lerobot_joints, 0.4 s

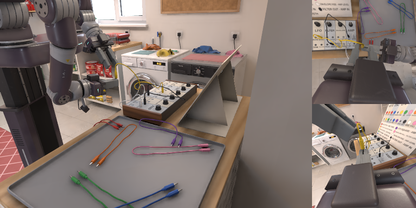R joints 21 52 60 92 -75 -90 -23, 353 -70 1022, 56 82 -10, 82 -57 -1, 2. L joints -45 16 32 131 12 -39 -1, 340 -53 1095, 54 -36 -76, -56 -83 0, 30. Torso joints 879. Base. Camera 655 -826 1286, -16 89 -42, 99 16 -3
{"right_j1.pos": 20.8, "right_j2.pos": 52.4, "right_j3.pos": 60.2, "right_j4.pos": 92.0, "right_j5.pos": -75.3, "right_j6.pos": -90.4, "right_j7.pos": -23.3, "right_grip.pos": 2, "left_j1.pos": -45.3, "left_j2.pos": 15.6, "left_j3.pos": 32.3, "left_j4.pos": 130.5, "left_j5.pos": 12.0, "left_j6.pos": -38.7, "left_j7.pos": -0.6, "left_grip.pos": 32, "t1.pos": 878.9, "forward.pos": 0.0, "left.pos": 0.0, "turn_left.pos": 0.0}

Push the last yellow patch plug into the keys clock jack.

{"right_j1.pos": 20.9, "right_j2.pos": 52.5, "right_j3.pos": 60.2, "right_j4.pos": 92.0, "right_j5.pos": -75.3, "right_j6.pos": -90.4, "right_j7.pos": -23.3, "right_grip.pos": 0, "left_j1.pos": -45.2, "left_j2.pos": 15.8, "left_j3.pos": 32.6, "left_j4.pos": 130.5, "left_j5.pos": 11.8, "left_j6.pos": -39.3, "left_j7.pos": -0.4, "left_grip.pos": 32, "t1.pos": 878.9, "forward.pos": 0.0, "left.pos": 0.1, "turn_left.pos": 0.0}
